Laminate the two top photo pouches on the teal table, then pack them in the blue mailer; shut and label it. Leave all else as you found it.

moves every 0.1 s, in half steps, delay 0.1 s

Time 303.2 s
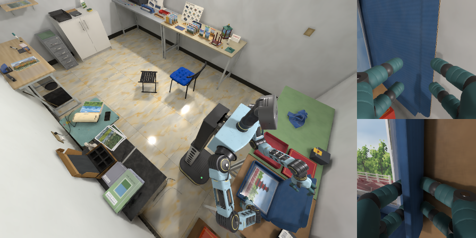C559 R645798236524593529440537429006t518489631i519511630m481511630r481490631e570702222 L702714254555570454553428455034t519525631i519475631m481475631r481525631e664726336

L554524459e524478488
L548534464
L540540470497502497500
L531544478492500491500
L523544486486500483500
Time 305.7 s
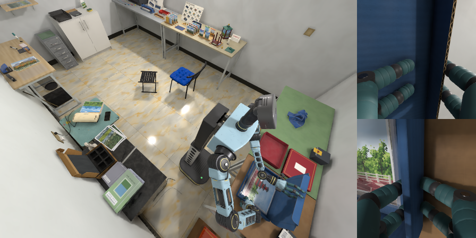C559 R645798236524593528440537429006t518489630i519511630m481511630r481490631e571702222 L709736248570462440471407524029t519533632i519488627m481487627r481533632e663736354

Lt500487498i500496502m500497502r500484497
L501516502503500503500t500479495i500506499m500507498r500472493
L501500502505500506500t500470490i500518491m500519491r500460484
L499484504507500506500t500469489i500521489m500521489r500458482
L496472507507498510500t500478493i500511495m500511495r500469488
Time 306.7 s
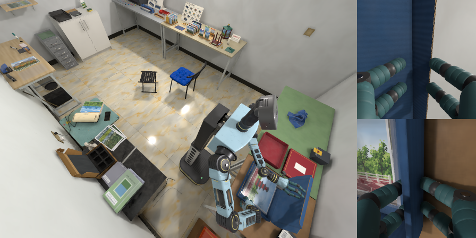C559 R645798236524593529440537429005t518489630i519511630m481511630r481490631e570702222 L705728251574477437482403515031t519524631i519476631m481477631r481523631e658740362

L454488543507500510500
L463494535506500508500
hold
L490498512
L496498505
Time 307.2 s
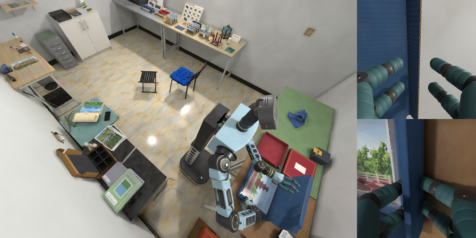C559 R645798236524593529440537429005t518489630i519511630m481511630r481490631e570702222 L698727257575484436488401510033t519524631i519475631m481476631r481524631e652742369

hold
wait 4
L498498501
hold
hold
hold
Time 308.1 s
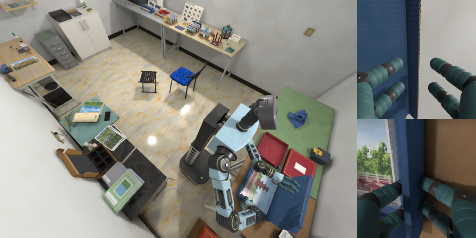C559 R645798236524593529440537429005t518489630i519511630m481511630r481490631e570702222 L698727257575484436488401510033t519524631i519475631m481476631r481524631e652742369

hold
Rt500505498i500492497m500492497r500511496 L504502516503502497500
Rt500499500i500499500m500499500r500499500 L506506529509504492500
Rt500498500i500502500m500502500r500498500 L514514552517510486500
R499496502t500496500i500504500m500504500r500496500 L520518573524514482500
R499488502t500490500i500511500m500511500r500489499 L526524589531516478500
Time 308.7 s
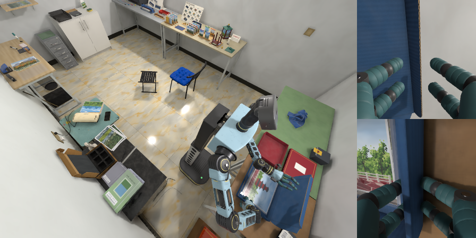C559 R645798236524593529440538429011t518486631i519513631m481514631r481487631e570702222 L700729264571485431482402503033t519524631i519475631m481475631r481524631e656741378

R499476502t500487500i500513500m500513500r500486499 L528524596534518477500
R500456500t500491500i500509500m500509500r500490499 L528524598534520475500
R500438500t500497500m500504500r500495500 L529524600535520473500
R501424498501498498500 L529524600535520473500
R497420495500498494500 L528524596534518475500
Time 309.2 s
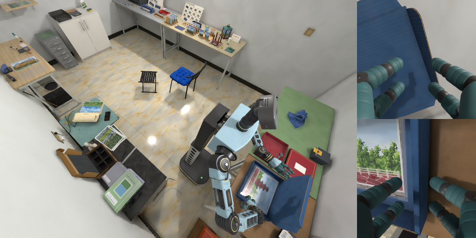C559 R645789236524593529440538429034t518475631i519525631m481525631r481475631e567697220 L705735284559492419464409482033t519524631i519475631m481475631r481524631e667730404

R495424490500496485500 L527522585528518483500
R492432483499494475500 L525522570521516494500
R490442478500492465500 L522518546509512511500
R487448473500492458500 L519514526498508527500
R486452471501490454500 L517512513491506537500
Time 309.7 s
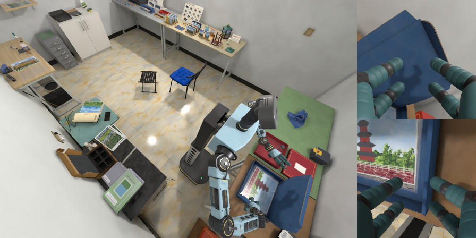C559 R645775232540587529451547426033t518475631i519525631m481525631r481474631e555692218 L710739296549502413460411476033t519524631i519475631m481475631r481524631e674715417

R484454470501490452500 L519512508488506542500
R486454469500490450500 L517512505487506546500
R486456469500492450500 L518512503485504546500
R488456469501492452500 L518512503485504546500
R488460469505496456500 L518512503485504546500
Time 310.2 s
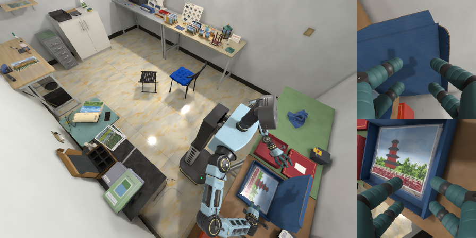C559 R643765226564569533475560424033t518475631i519525631m481525631r481474631e541692221 L714742297544508411490401486033t519524631i519475631m481475631r481524631e674714417

R493468473512502466500 L517512505485506546500e498502499
R498476477521508477500 L517512505487506546500e499504498
R505486483532512489500 L519512506487504546500e505498497
R508492486540516497500 L520512504486504548500e522484496
R510496488544518500500 L520512504484504547500
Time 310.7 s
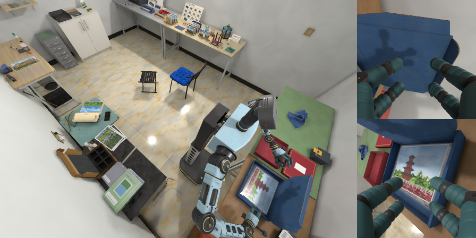C559 R643760222575553539481575436033t518475631i519525631m481525631r481474631e538695223 L718744297537512408522403496033t519524631i519475631m481475631r481524631e675714417

R509496490545518503500 L518512503484506547500
R509496490544518505500 L517512505485506546500
R509496490544518505500 L519512506485506546500
R509496490544518505500 L519512506486506548500
R509496490544518505500 L519510506486506548500
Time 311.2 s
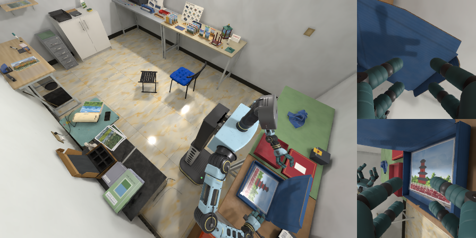C559 R645759219579541545472590466033t518475631i519525631m481525631r481474631e541698223 L722747298529512405553415505033t519524631i519475631m481475631r481524631e685705414

R509496492546518505500 L517510505486506548500
R509496492546518505500 L517510505485504546500
R509496490544518505500 L516512503485504546500
R509496490544518505500 L518512503487506546500
R509496490544518505500e516512503 L518512503486506548500
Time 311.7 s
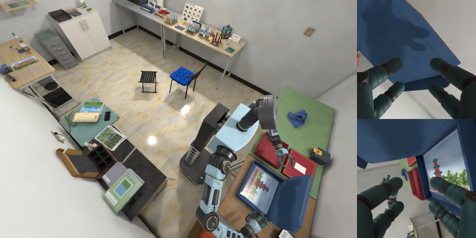C559 R647758217584529546466594501033t518475631i519525631m481525631r481474631e544702224 L726750298522510403578438511033t519524631i519475631m481475631r481524631e689702411

R509496492544518505500e514512502 L518512503486506548500
R509496492544518505500e514512502 L516512503484506547500
R509498492544518505500 L516512503485506546500
R509498492544520505500 L516512503485504546500
R509496492544520505500 L518512503487504546500
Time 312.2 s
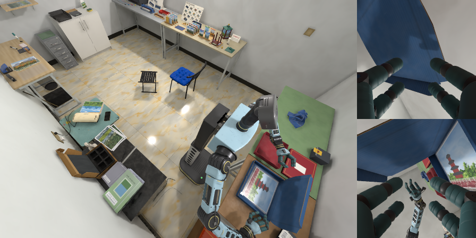C559 R650758215589518543465587536033t518475631i519525631m481525631r481474631e546705224 L729753298515506401594469513033t519524631i519475631m481475631r481524631e692702406

R509496492544518505500 L516512503487504546500
R509496492546518505500 L516510503488506542500
R509496492546518505500 L512508501488504534500
R509496492544518505500 L508506502491502524500
R509496492544518505500
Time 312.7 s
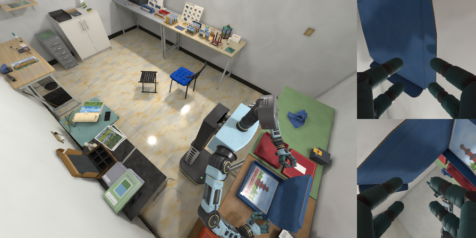C559 R652757213593509535469569566033t518475631i519525631m481525631r481474631e547707226 L733755298511500401599497511033t519524631i519475631m481475631r481524631e694705401

R509496492544518505500 L499500502498500506500
R509494492544518505500
R509496492544518505500
R509496492546518505500
R510494493547518503500
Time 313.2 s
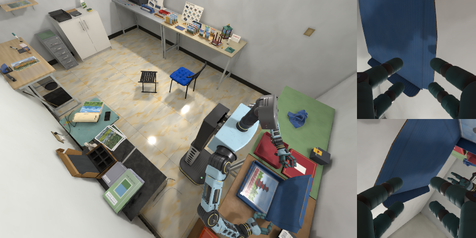C559 R654756211597502524477542588033t518475631i519525631m481525631r481474631e547709227 L733755299511500401599500511033t519524631i519475631m481475631r481524631e694705401

R510494493544518505500
R508496494544518505500
R508496494544518505500
R506496493541518504500
R506496495532514503500
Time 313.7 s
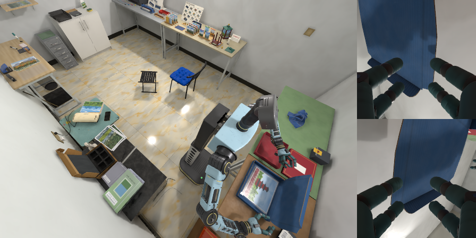C559 R657755209599500512488511599033t518475631i519525631m481525631r481474631e545710228 L733755299511500401599500511033t519524631i519475631m481475631r481524631e694705401

R504496495524510503500
hold
R500498500
hold
hold
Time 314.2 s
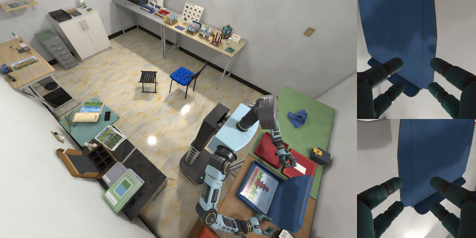C559 R657755208600500508492500600033t518475631i519525631m481525631r481474631e545710228 L733755299511500401599500511033t519524631i519475631m481475631r481524631e694705401

hold
hold
R498500499
hold
L498498499
R498498501
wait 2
Re506494495
Re512484487
Re519472478
Re522466475
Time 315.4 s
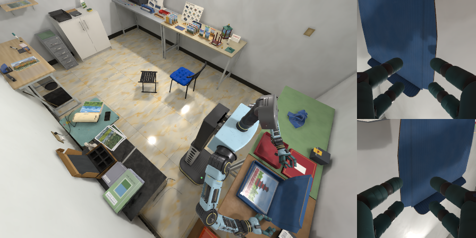C559 R657755208600500508492500600033t518475631i519525631m481525631r481474631e546708226 L733755298511500401599500511033t519524631i519475631m481475631r481524631e694705401

Re526462474
Re530462475
Re534460477
Re535460479
Re539460480
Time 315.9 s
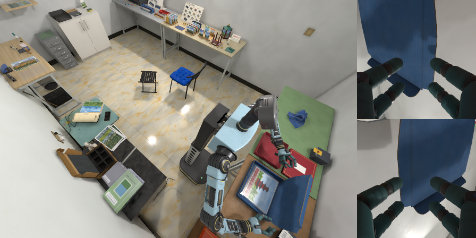C559 R657755208600500508492500600033t518475631i519525631m481525631r481474631e552700221 L733755298511500401599500511033t519524631i519475631m481475631r481524631e694705401

R501498498e542466483 L501500498
R509498492e534482491 L509500492
R522500483 L518500480
R541500474 L533500466
R555500468 L539500451
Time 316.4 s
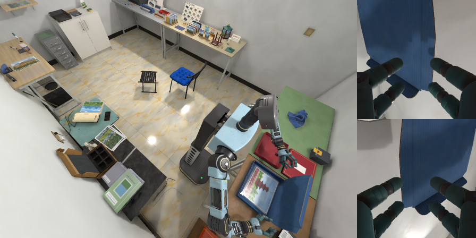C559 R660755206600500508492500600033t518475631i519525631m481525631r481474631e559697220 L735755296511500401599500511033t519524631i519475631m481475631r481524631e694706398

R565500471 L540500441
R568500480 L531500436
R567500491 L521498435
R563498504502506501500 L508498438500494500500
R557498512502514501500 L498498443500486500500
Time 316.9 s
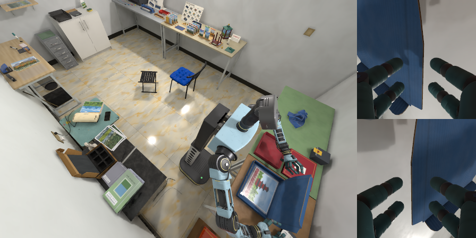C559 R673755201600500508492501600033t518475631i519525631m481525631r481474631e571701222 L742755284511500401599500511033t519525631i519475631m481475631r481524631e696710385

R546500520500524500500 L489498451500476500500
R533500524500534500500e495520509 L482498463500466500500
R517498526500540500500e481526509 L476498476500460500500e461548518
R507498525500544500500e476532512 L475498486500456500500e446564522
R502498523500546500500e478538517 L476498491502454501500e425580515
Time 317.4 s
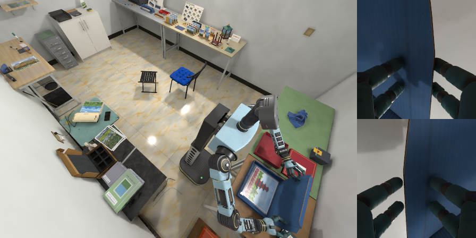C559 R682755205599499488512500599033t518475631i519525631m481525631r481474631e570705224 L740755275530499405595500530033t519525631i519475631m481475631r481524631e691718386

R500498521500548500500 L479498494500452500500
R501500519500548500500r500501500 L480498496500452500500
R500500521500548500500t500501500r500501500 L481500501500450500500t499499500r500498500
R500500521500548500500t500506499i500496500m500495499r500508498 L482502503500450500500t499497500m500499500
R502500523500550500500t500512497i500491498m500487497r500518496e537532530 L484504506500448500500t499495500i500499501r500495500
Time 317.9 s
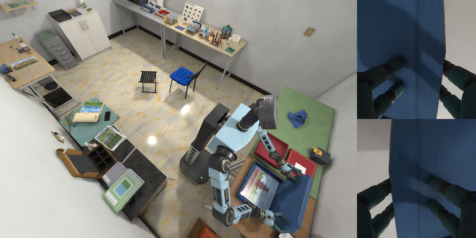C559 R681755207590499456544500590037t518471632i519523630m481525631r481470632e569713228 L737755273559499419581500559037t519529632i519476630m481476631r481529632e667737382

R502500523500550500500t500519495i500483495m500480494r500527492e549530533 L482506503500448500500t500494499r500493499
R503500524500550500500t500517495i500481494m500482494r500525492 L482504499499448502500t500494499i500498501m500498501r500493499e389526409
R507500527500548500500t500510497i500489497m500491497r500516495 L477502493499448502500t500494499r500493499
R509500532500546500500t500503500i500498500m500500501r500506499 L474502488499450502500t500494499i500496502r500493499
R511500532500542500500t500499502i500504503m500505503r500500501 L472502483500456500500i500496501m500497501r500493498
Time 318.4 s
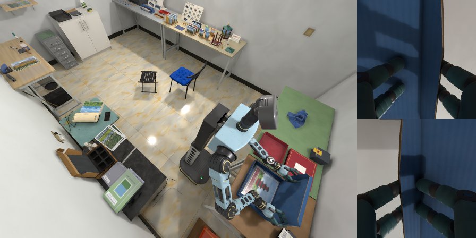C559 R681755210570500429571500570005t518486628i519507626m481506625r481486628e578719236 L735755274583500444556500583033t518526632i519477631m481477631r481527632e645743366

R515500534500534500500t500498501i500507503m500507503r500499501 L473500480500466500500t500495498m500496501
R517500534500524500500t500499501i500507503m500507503r500500501 L473500478500476500500m500495501
R516498530t500501500i500506502m500506502r500501500 L475498478i500494501r500493498
R514498525t500502500i500505502m500505502r500503499 L479498479t501494498i500494501m500494501
Rm500505501 Lr500492498
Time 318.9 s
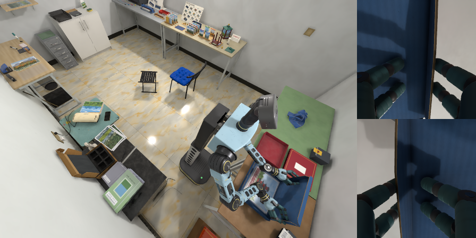C559 R684755214555500417583500555021t518477632i519514629m481513629r481476632e586723243 L731756272592500461539500592035t518526631i519475631m481476631r481527632e641742357

R504498509501498498500m500505502r500505499 L493496496500502500500t501494499m500498501
R492498498501494498500i500503501m500504501r500504499 L504498509500506500500i500502500m500501500r500493498
R480496484498490499500t500497500i500507501m500507501r500497500 L513498527500510500500t500502501i500503499m500503499r500501500
R466496473498488499500 L518498537500512500500t499504501r500505501
R456498473498484499500t500495500i500507500m500506500r500496500 L518496547500516500500
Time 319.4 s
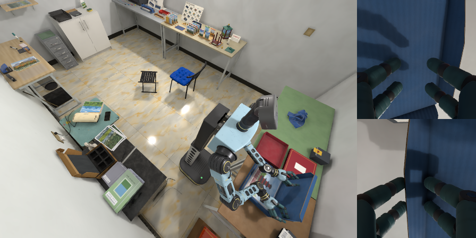C559 R683756214558500418582500558025t518479631i519520631m481520631r481478631e583722241 L731756272591500458542500591032t519522630i519474631m481474631r481521630e642742361

R448498485500484500500 L505498554500516500500
R443498502500482500500i500503500m500502500e437482461 L486498556500518500500t500501500
R437498523500482500500i500501500r500499500e435482466 L464496558498518499500
R438496534499482498500e441484474 L455496555498518499500
R449498533499486498500 L460496545499514498500
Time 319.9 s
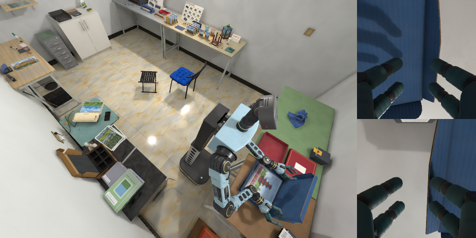C559 R672755214567501426574500567035t518475631i519526631m481525631r481475631e569719233 L730755283585501447553500585034t518525631i519475631m481475631r481524631e639743376

R464498525 L470496531
L483498516500504500500
R492500506500498500500 L492500506500502500500
hold
hold
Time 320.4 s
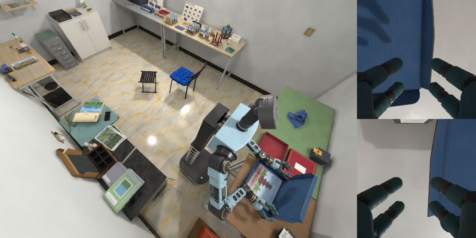C559 R666755217571500430570500571035t518475631i519525631m481525631r481475631e565718232 L725755287582500443557500582034t518525631i519475631m481475631r481525631e637743382

L499498502
hold
L499498502
hold
R499498502 L501498502
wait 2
L499500504
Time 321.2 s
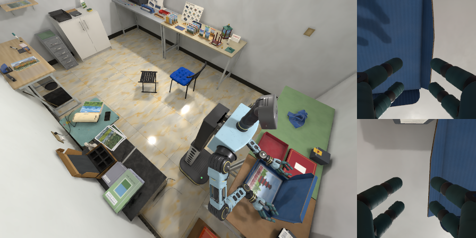C559 R666755218571500430570500571035t518475631i519525631m481525631r481475631e565718232 L725755288582500443557500582034t518525631i519475631m481475631r481525631e637743382

hold
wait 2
Re491512508
Re479528521
Re470538533
Re465544540
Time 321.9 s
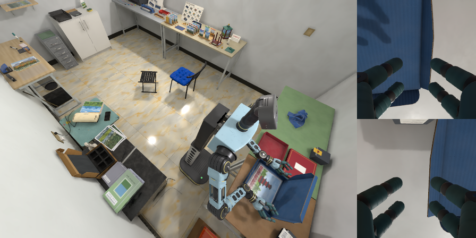C559 R667755218571500430570500571035t518475631i519525631m481525631r481475631e562721234 L725755288582500443557500582034t518525631i519475631m481475631r481525631e637743382

R499498502t500505500i500495500m500495500r500505500e469542543 L499498502t500496500i500504500m500504500r500496500
R502492507497494497500e476528531 L503496503503502497500
R509484513495488494500t500505500r500505500 L507492504509504492500t500496500i500504500m500504500r500496500
R520470523492480491500t500505500i500495500m500495500r500505500 L514488508518510487500t500496500i500504500m500504500r500496500
R530458532491470489500t500505500i500495500r500505500 L521482512524514482500t500496500i500504500m500504500r500496500
